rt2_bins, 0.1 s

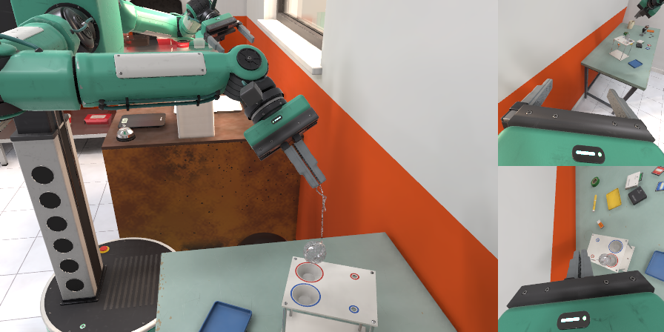R 548 -730 353, 46 -61 -64, -86 -12 -50, 2. L 515 30 409, 51 -73 -45, -86 -48 -19, 110. Camera 370 -1219 656, 13 87 -48, 99 -15 1

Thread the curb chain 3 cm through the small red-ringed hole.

0 128 128 128 128 128 128 241 128 128 128 128 128 128 0
